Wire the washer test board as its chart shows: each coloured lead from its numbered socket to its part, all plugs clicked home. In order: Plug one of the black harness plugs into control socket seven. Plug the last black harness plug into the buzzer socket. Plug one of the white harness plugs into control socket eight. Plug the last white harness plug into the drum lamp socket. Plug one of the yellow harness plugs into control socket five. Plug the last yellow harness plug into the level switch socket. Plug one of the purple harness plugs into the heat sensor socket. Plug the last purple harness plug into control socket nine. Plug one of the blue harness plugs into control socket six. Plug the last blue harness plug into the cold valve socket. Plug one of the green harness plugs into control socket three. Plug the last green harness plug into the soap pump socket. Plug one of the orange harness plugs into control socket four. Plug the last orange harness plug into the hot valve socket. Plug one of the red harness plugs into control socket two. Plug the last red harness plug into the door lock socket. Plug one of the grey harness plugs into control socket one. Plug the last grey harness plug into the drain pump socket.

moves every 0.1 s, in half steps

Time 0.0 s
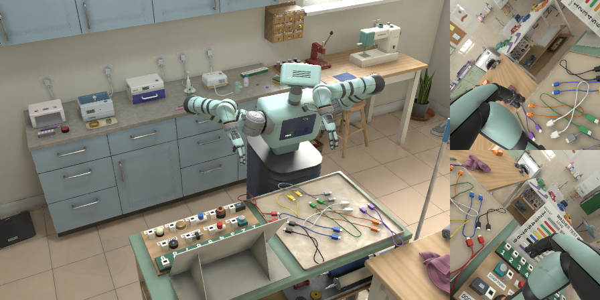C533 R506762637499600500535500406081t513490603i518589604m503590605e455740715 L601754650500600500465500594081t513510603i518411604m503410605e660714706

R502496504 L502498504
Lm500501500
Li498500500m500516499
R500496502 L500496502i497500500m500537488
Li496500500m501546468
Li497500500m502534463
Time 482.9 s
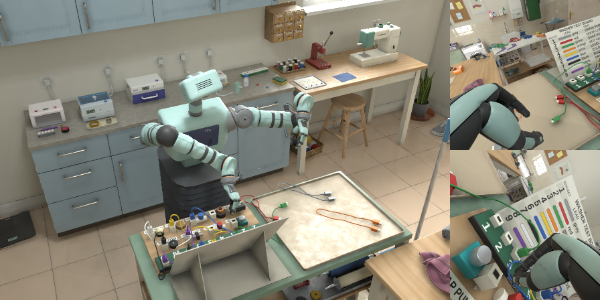C533 R498808600481593468542478412000t512533605i514542605m506536558e434729628 L569769669454586479459500591016t513481605i512441605m505464562e585784751

Ri501496499
hold
hold
Rt500503498
hold
R497498498i500497498
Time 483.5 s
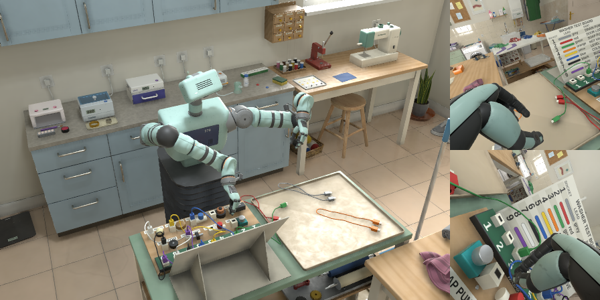C533 R498808601481593468542478412000t512533604i515541605m506536558e434730628 L569769669454586479459500591016t513481605i512441605m505464562e585784751

hold
hold
Ri501499500
hold
hold
R504478505502498494500i500499499
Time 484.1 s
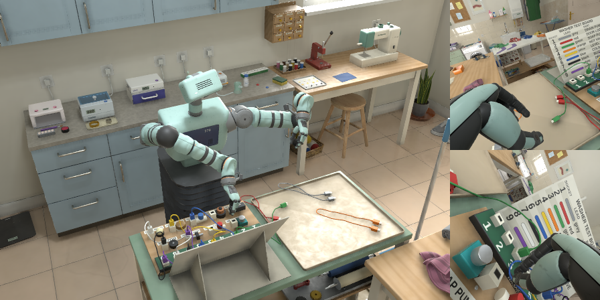C533 R498809600481593468542478412000t512532604i515541605m506536558e434730627 L569769669454586479459500591016t513481605i512441605m505464562e585784751

R511460509505494486500t500499499i499503500m500500501
R519468515508490476500t500491500i498512501m500500503
R526488522511486466500t500486500i498521501m500500504
R535500527514484460500i498517500e478522480
R542506530516484457500i499509499
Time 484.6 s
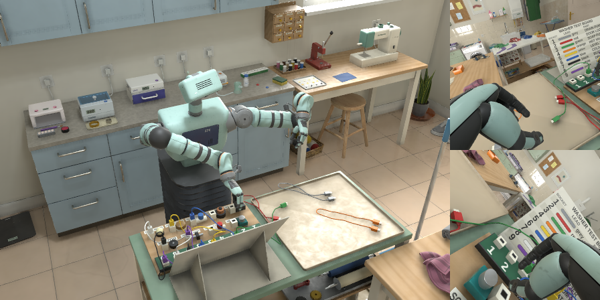C533 R506804605508597475545475414014t512521604i513558606m506536561e427730625 L569769669454586479459500591016t513481605i512441605m505464562e585784751

R547508531518484458500
R548510532519484459500t500500501
R550510534520484458500
R551510535522484456500
R551512535525484458500t501501500i500499500e497576478
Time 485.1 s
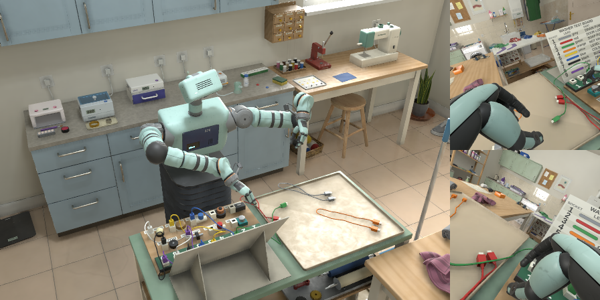C533 R522806615546589497547472416017t512519605i513560605m506536562e424745617 L569769669454586479459500591016t513481605i512441605m505464562e585784751

R551514535526484460500e501578483
R550512534525486461500e499594484
R550514534527486462500e499618489
R553528533526488467500e507636501
R552540528521490473500e517628514
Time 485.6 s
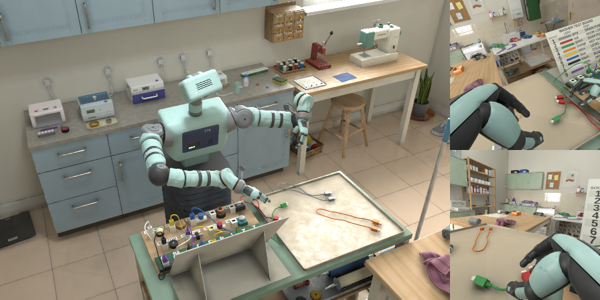C533 R537811625571566524550477416016t513519605i513559605m506536562e425771615 L569769669454586479459500591016t513481605i512441605m505464562e585784751

R541544522512494481500e522596520
R526538515506498489500e521562519
R511522509
R502506504
hold
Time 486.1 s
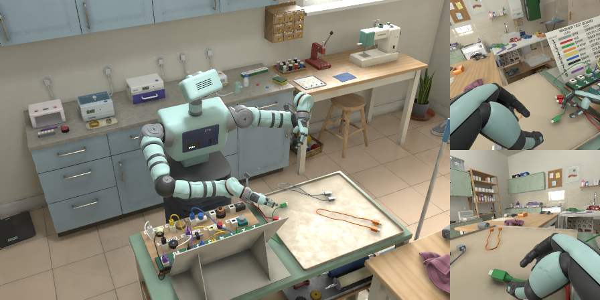C533 R544819628575558530550478416016t513519605i513559605m506536562e428785618 L569769669454586479459500591016t513481605i512441605m505464562e585784751

hold
R508504503t500502500i500498500
R519510505501502498500t500505499i500496499
R523512506502502497500t500502500i500498500
R522512504t500504499i500497499
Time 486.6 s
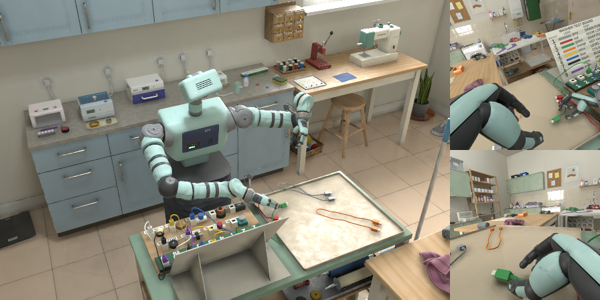C533 R548821628576558530549478416012t513522604i513557605m506536562e432788620 L569769669454586479459500591016t513481605i512441605m505464562e585784751

R521512506500502497500t500499500i500501500e519534518
R518510509e518532519
R512508507i500501501e516518515
R508504506e513508510
Re509506505
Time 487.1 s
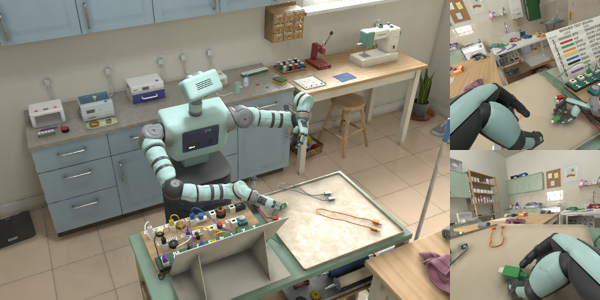C533 R553825630577556529548478415012t513522604i513557605m506536562e436794624 L569769669454586479459500591016t513481605i512441605m505464562e585784751

R499498502
hold
Rt499502500i500497500
Rt499504500i500494500
Rt499504500
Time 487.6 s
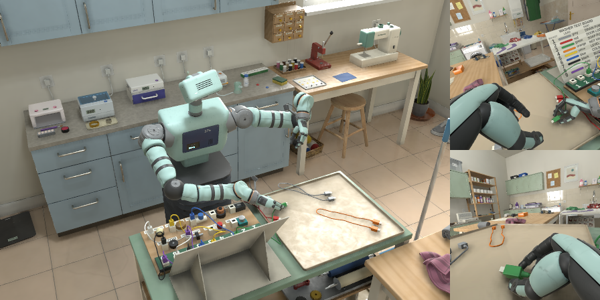C533 R554825630577556529548478415008t513524604i513553606m506536562e436794624 L569769669454586479459500591016t513481605i512441605m505464562e585784751

Rt499504500i500494500
Rt500504500i501494500
Rt500499500i500498499
Rt500504499i501494498
Rt501509497i502490496m500500498
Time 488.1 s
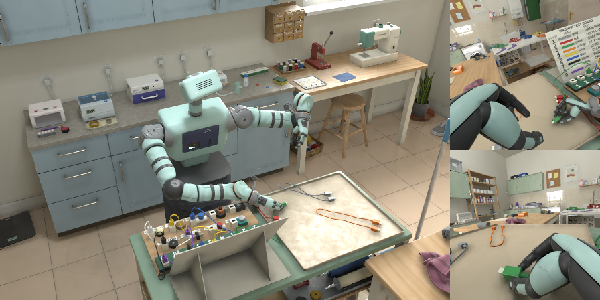C533 R554825630577556529548478415005t513526604i513549605m506536562e436794624 L569769669454586479459500591016t513481605i512441605m505464562e585784751

Rt501513496i502488496m500500497
R499492502t501512496
R499486502t500508498i501492498m500500497
R496476502t500504499i501495498
R496468502m500500497
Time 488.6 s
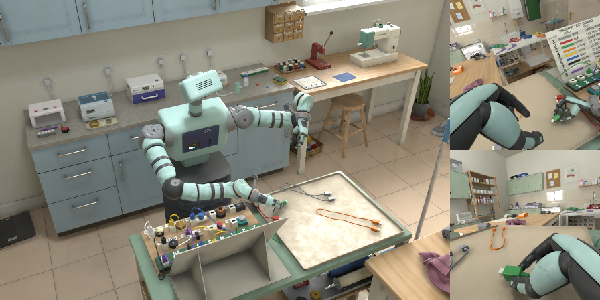C533 R553822630577556529548478415004t513527604i513549605m506536557e436793623 L569769669454586479459500591016t513481605i512441605m505464562e585784751

R497464500
R497468500t500505499m500501498
R497480500
hold
hold
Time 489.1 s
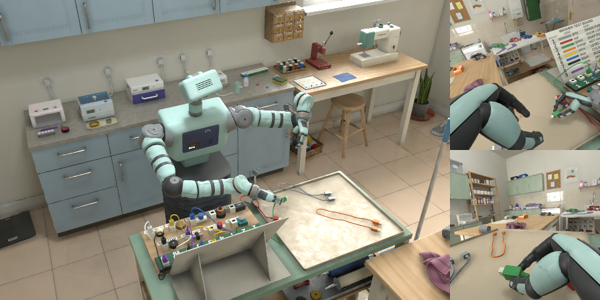C533 R554817630577556529548478415005t513526604i514549605m506537555e436789622 L569769669454586479459500591016t513481605i512441605m505464562e585784751

R492472501496502505500t501506499
R486444502491502511500t501507498i501494498e504434485
R480418500485504516500e504400482
R472400496481506521500t501508498i501492498m500500499e503382487
R467392494478508528500t500509497i501490497m500500498e500370497
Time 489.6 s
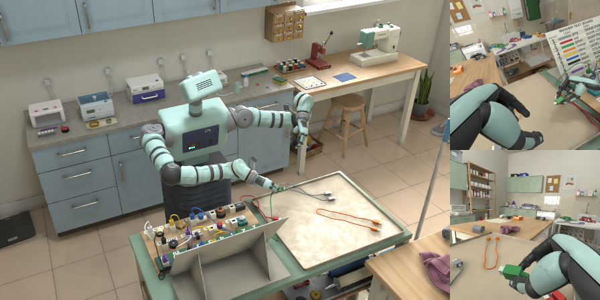C533 R548799629569570518548474416004t513527604i514550605m506538555e436770618 L569769669454586479459500591016t513481605i512441605m505464562e585785751

R462386490477510530500t500510497i501489496e500366510
R459386491475510532500t501512496i502487495e492370519
R456388488477512533500t501513496i502486495e491378528
R451394485477514536500t501514496
R446406481476514540500
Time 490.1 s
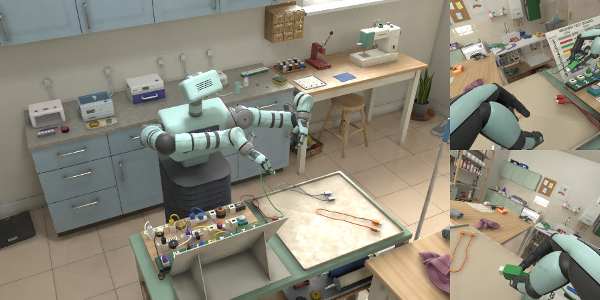C533 R536771624545589494547470417003t513528604i513549605m506537553e433736624 L569769669454586479459500591016t513481605i512441605m505464562e585785751

R442436477476516540500
R437468474476520540500
R433492466477522543500
R431506459478522541500
R427518453481522541500
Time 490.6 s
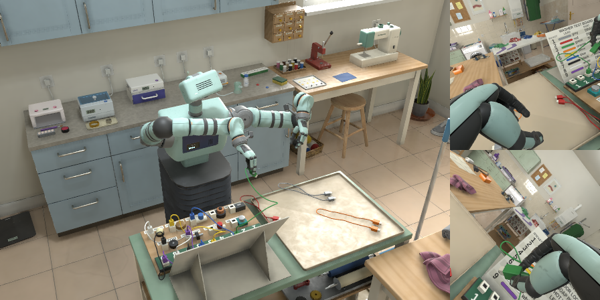C533 R517767614507595469543469415003t513528604i513549606m506537553e431722631 L569769669454586479459500591016t513481605i512441605m505464562e585784751

R427530451482524542500
R433554453486526537500
R444576459489524530500
R456594466493520522500
R467604474495516516500
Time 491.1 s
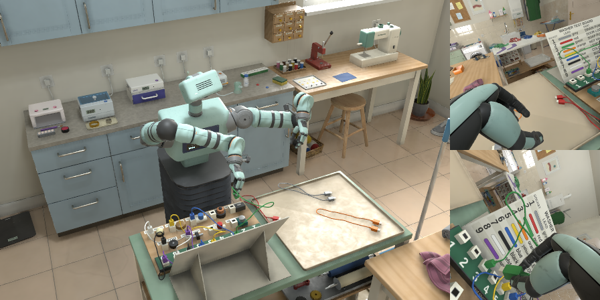C533 R502787602473589462533472410003t513528604i513549606m506537553e435724631 L569769669454586479459500591016t513481605i512441605m505464562e585785751

R478602483497512513500
R486594492498508509500t500511496i502487495
R492574497499504504500t501512496i503486495
R496552499500502503500t500511496i502487495m500500499
R496526499t501509497i502489496
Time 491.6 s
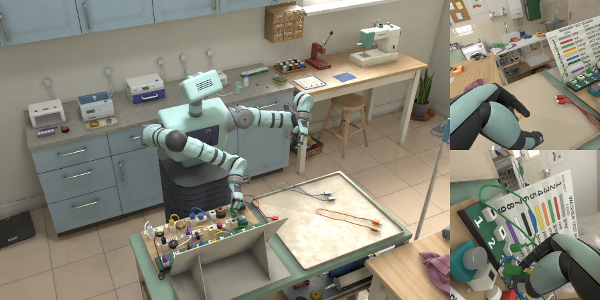C533 R499808600465586463530473409003t513528604i513549605m506537553e443736629 L569769669454586479459500591016t513481605i512441605m505464562e585784751

R496506502t500505499i501493498
Ri501494498m500500501
Rt500506498
hold
R499498502
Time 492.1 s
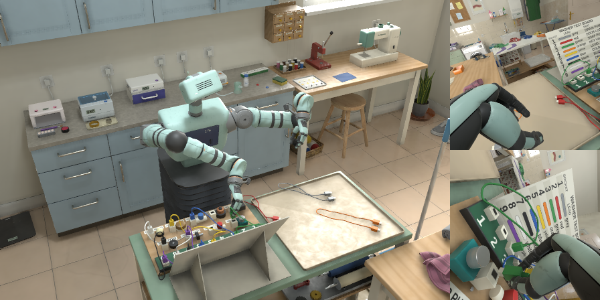C533 R499808600465586463530473409004t513527604i513549605m506537553e443737629 L569769669454586479459500591016t513481605i512441605m505464562e585784751

R499500502501496496500
R498502503501494493500t501505499i501494498m500500501
R496504502499496494500
R496504502500498497500
R495502504i501495499
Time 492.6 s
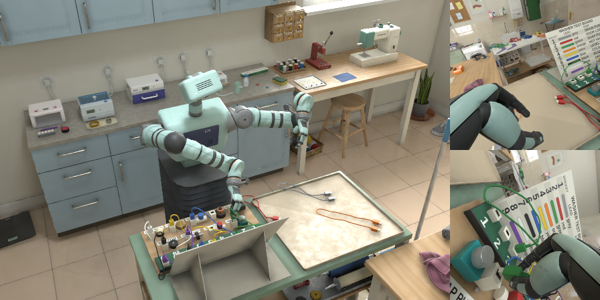C533 R499810600470588462532472410004t513526604i513549605m506537554e441737627 L569769669454586479459500591016t513481605i512441605m505464562e585784751

R494498505
R495496504502500501500
R496496502506500502500
R495498496515498507500
R497498490521496509500
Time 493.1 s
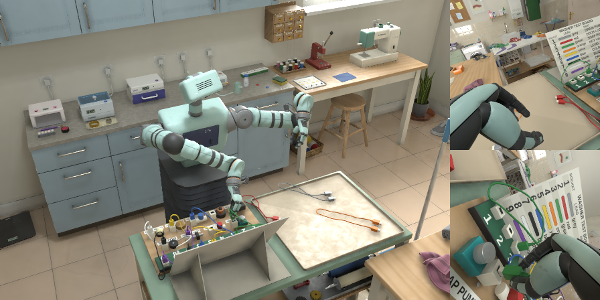C533 R499810600467589469534481408004t513527604i514550606m506537554e440738626 L569769669454586479459500591016t513481605i512441605m505464562e585784751

R497498490518498506500
R496498495509500505500
R500498500499500507500
R504500505495500514500
R506500505491500518500
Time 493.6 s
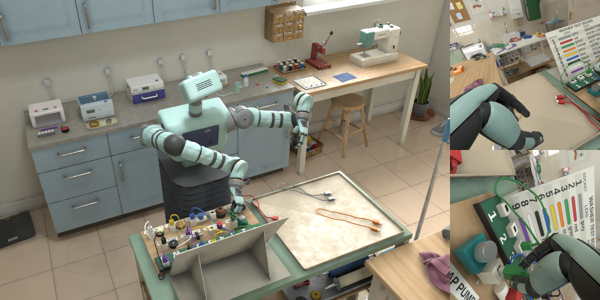C533 R499810599460587473535487407004t513527604i514550606m506537554e441739626 L569769669454586479459500591016t513481605i512441605m505464562e585785751

R508502506490500520500
R508504506491500518500i500494498m500500501
R506506505493500515500t501506498i500492497
R502504504495500509500t502508498i501491497m500500499
Rt502507498i501493497
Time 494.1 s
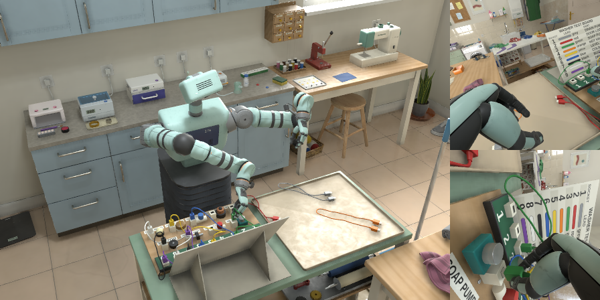C533 R501811600447578467537486408004t512527604i513549605m506537554e450742631 L569769669454586479459500591016t513481605i512441605m505464562e585784751

Rt502508498i501492497
R496500499t502509498i501491497
Rt502513496i502487495
R494502498501504493500t504523490i505477489
R492504497500508487500t505531484i507469482
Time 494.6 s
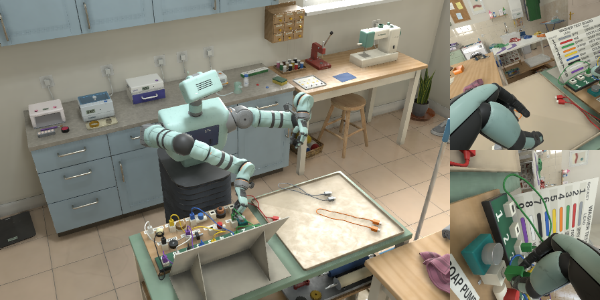C533 R501812600449580468535485408002t512529604i513549605m506537554e449742631 L569769669454586479459500591016t513481605i512441605m505464562e585784751

R493506499500506490500
R493506502i507469482
R495508504t507529485m500500499
R498508503i507468481
R497508500
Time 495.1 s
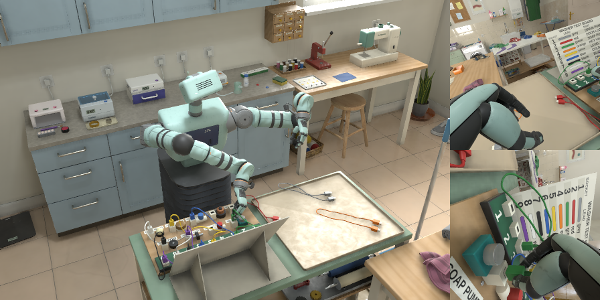C533 R501812600451581468533484407001t511530603i513550605m506538553e449742631 L569769669454586479459500591016t513481605i512441605m505464562e585784751

R497510498501500498500
R494512498
R491512498
R490512500
R490508503
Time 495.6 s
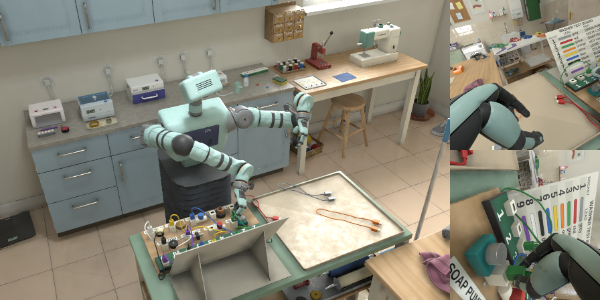C533 R500814600451581468533484407001t511530603i513550605m506537553e449743630 L569769669454586479459500591016t513481605i512441605m505464562e585785751

R492508504
R494510505
R494510505t509528486
R495510504
hold
R494510501
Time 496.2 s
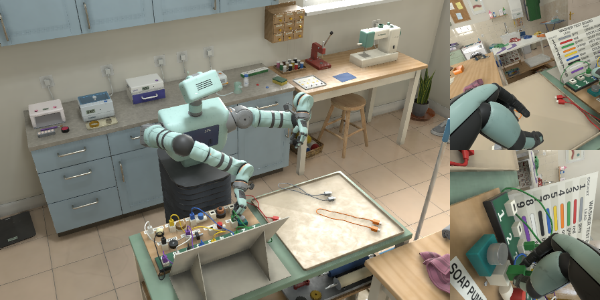C533 R500814600451581468533483407000t511531603i513550605m506537553e449743630 L569769669454586479459500591016t513481605i512441605m505464562e585784751

hold
hold
R496502502t509521491i506473487
R497494500t509515494i504479491
R497492500t508512496i503483493
R499492502t507510497i502486495
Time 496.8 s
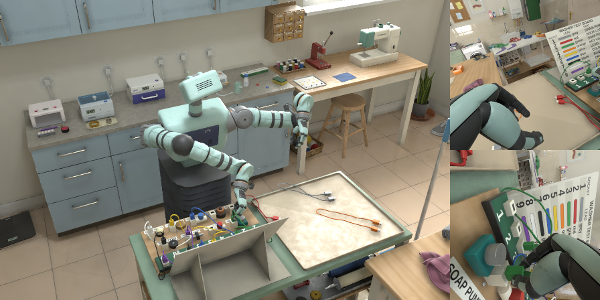C533 R500813600451581469533484407002t513529604i513550605m506537553e449742630 L569769669454586479459500591016t513481605i512441605m505464562e585784751

Rt506508497i502489496
R498494503t505508498i501490497
Rt504507498i501492497
Rt503506499i501492498
Rt502505499i501494498
Rt501502500i500498500
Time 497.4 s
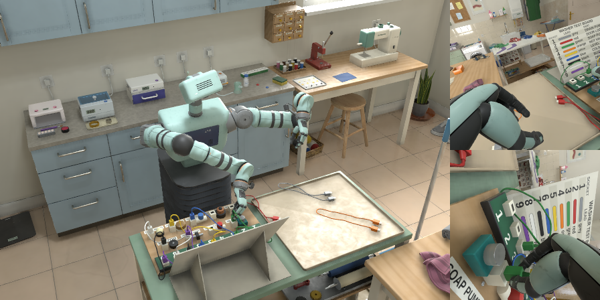C533 R501813600451581469533484407005t513526605i513550606m506537553e449742630 L569769669454586479459500591016t513481605i512441605m505464562e585784751

Rt500500499i500501500
Rt500499500i500501500
Rt500498500i500502500
Rt500497500
Rt500495500i500506499m500500501
Rt500495500i500507499m500498503
Rm499499506
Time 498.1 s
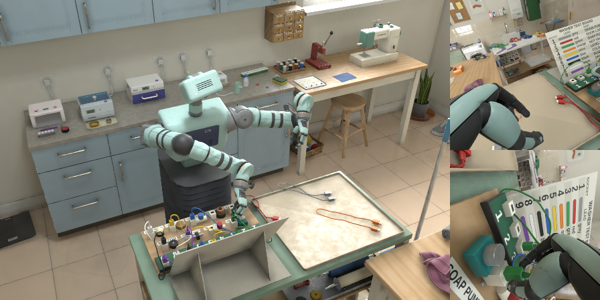C533 R501813600451581469533484407013t513521604i513557605m506536555e449742631 L569769669454586479459500591016t513481605i512441605m505464562e585784751

Rm499501506
Rm500500505
Rm500500504
R499494502m500500502
R509476507m500500502
